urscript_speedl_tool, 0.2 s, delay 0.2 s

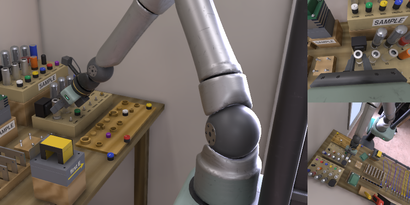R -289 579 1114, -66 70 25, 36 0 93, 22. Camera 660, 1 44 90, 100 -3 0

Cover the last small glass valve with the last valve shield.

speedl(in_tool([-0.045, -0.002, 0.041, -0.01, -0.04, -0.01]), a=5)
rq_move(255)
